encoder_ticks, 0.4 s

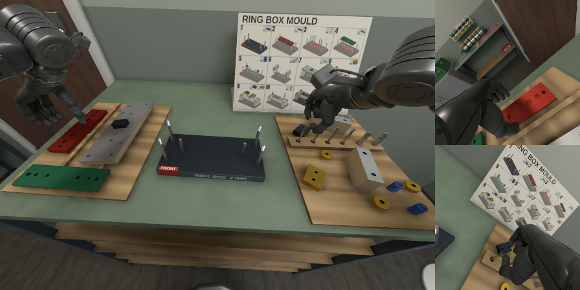R joints 130 65 -90 121 72 -84 63, 529 -278 79, 8 -1 -100, 99 -14 8, 9, tips 17 30 106, 18 64 107, 6 44 74, -10 40 66, -21 39 60. L joints 132 44 -107 82 73 -107 107, 611 374 60, 0 -1 -100, -21 -98 1, 60, tips 15 -10 124, 21 -84 126, 4 -84 125, -12 -85 122, -27 -87 109. Torso joints 111. Base. Head -4 30. Camera 229 -7 335, 68 -7 -73, -7 -100 2
3531,2793,1021,3421,2871,1091,2763,9,17,30,106,18,64,107,6,44,74,-10,40,66,-21,39,60,3555,2552,826,2984,2882,833,3270,60,15,-10,124,21,-84,126,4,-84,125,-12,-85,122,-27,-87,109,111,0,0,2048,1997,2391

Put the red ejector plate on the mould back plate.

3531,2794,1021,3423,2871,1091,2764,10,17,29,106,18,64,107,6,43,75,-9,41,66,-21,39,60,3533,2530,825,2943,2876,835,3296,60,15,-10,124,21,-85,126,4,-84,125,-12,-85,122,-27,-87,110,111,0,0,2048,1998,2390
